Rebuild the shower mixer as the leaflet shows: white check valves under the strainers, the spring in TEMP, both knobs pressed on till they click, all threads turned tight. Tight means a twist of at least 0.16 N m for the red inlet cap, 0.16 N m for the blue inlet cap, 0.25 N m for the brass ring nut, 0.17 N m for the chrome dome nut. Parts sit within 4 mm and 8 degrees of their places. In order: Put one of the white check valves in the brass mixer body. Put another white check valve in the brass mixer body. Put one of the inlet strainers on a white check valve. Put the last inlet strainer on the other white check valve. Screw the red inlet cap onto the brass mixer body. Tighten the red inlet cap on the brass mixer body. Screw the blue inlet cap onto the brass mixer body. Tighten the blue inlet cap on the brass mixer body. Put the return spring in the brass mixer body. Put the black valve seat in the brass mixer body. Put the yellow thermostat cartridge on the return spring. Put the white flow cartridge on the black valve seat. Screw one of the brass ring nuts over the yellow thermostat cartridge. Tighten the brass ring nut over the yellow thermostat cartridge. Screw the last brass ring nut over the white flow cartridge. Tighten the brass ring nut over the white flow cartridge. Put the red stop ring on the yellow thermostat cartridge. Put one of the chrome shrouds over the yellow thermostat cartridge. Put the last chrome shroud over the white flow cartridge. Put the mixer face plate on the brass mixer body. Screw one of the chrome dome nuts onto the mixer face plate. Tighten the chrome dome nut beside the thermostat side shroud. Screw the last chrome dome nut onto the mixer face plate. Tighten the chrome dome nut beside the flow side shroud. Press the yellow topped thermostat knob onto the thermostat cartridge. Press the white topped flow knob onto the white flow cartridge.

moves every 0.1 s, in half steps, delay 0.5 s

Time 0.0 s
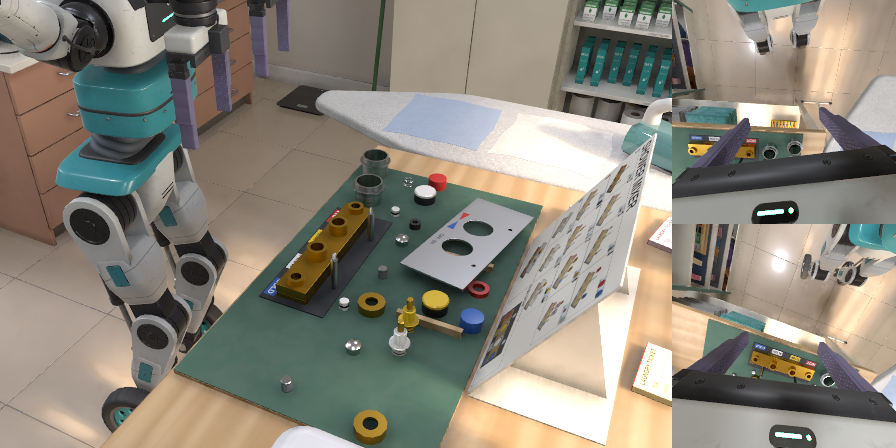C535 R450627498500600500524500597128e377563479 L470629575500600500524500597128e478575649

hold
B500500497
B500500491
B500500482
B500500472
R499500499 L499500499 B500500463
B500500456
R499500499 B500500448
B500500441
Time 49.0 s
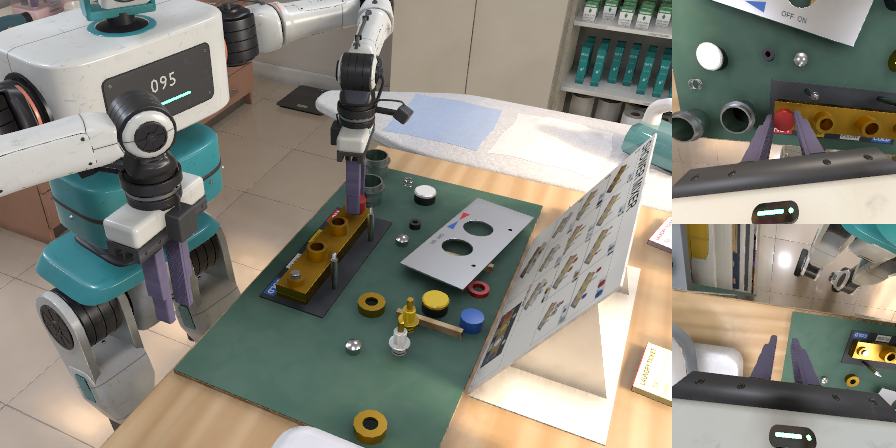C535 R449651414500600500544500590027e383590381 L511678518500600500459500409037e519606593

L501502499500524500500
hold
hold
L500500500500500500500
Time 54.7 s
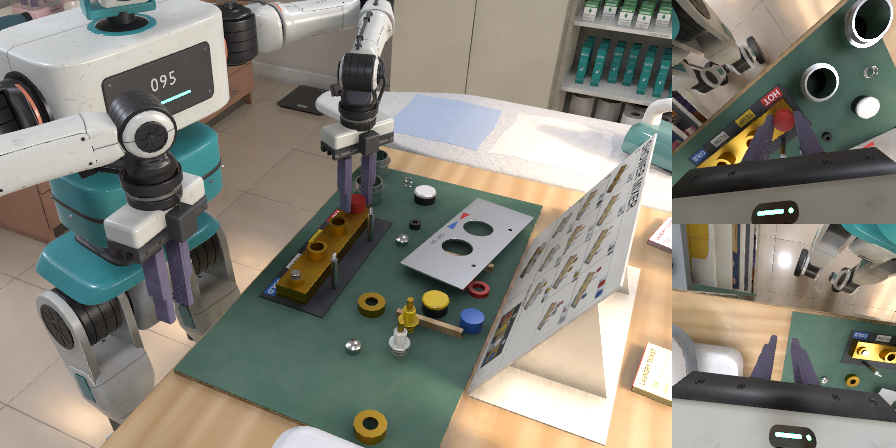C535 R450651414500600500544500590027e383589381 L511679518500600500593500537037e519607593

L500500500500614500500
L500500500500612500500e499496501
L500500500500612500500
L500500500500614500500
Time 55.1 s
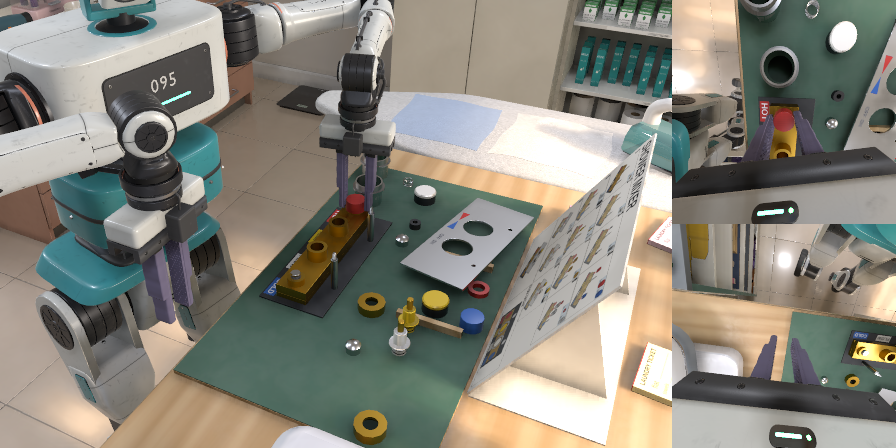C535 R450651414500600500544500590027e383589381 L511679518500600500589500454037e520606593

L500500500500614500500
L500500500500612500500e497496500
L500500500500612500500
L500500500500614500500
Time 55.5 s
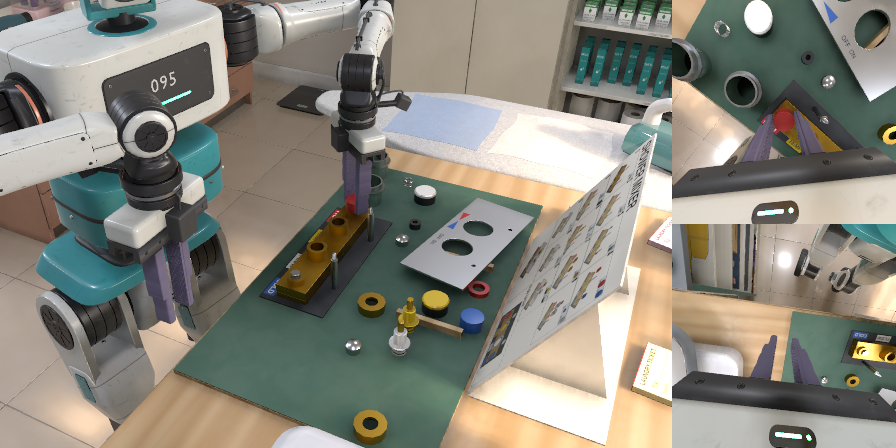C535 R450651414500600500544500590027e383589381 L511679518500600500523500403037e519606593

L500500500500614500500
L500500500500610500500
L500500500500574500500
L500500500500530500500
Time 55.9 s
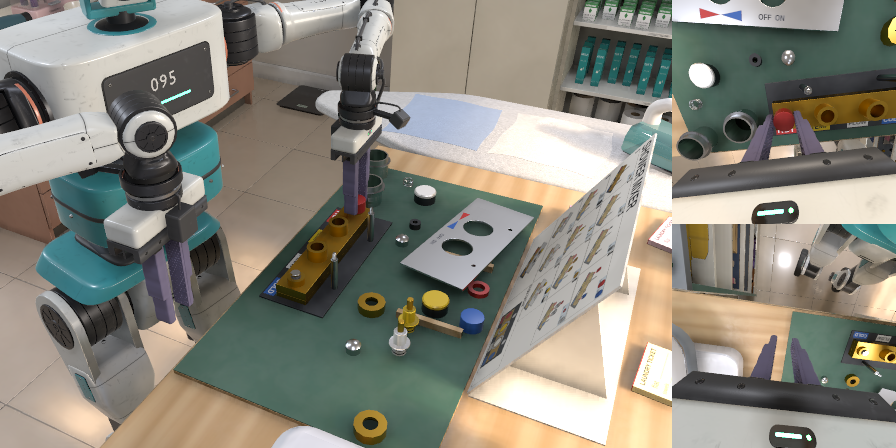C535 R450651414500600500544500590027e382589381 L511679518500600500441500419037e519606593

hold
hold
L500500500500498500510
L500500500500500500508
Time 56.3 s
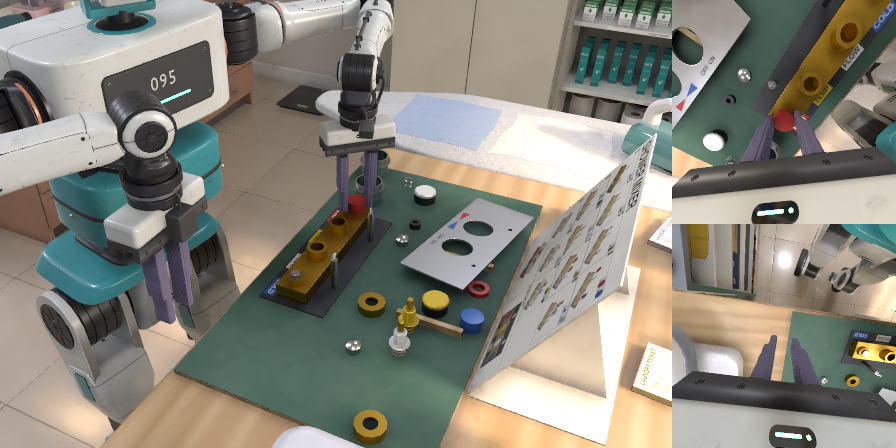C535 R450651414500600500544500590027e382589381 L511679518500600500401500488037e519607593

L500500500500500500500
hold
hold
hold
L500500500500496500500
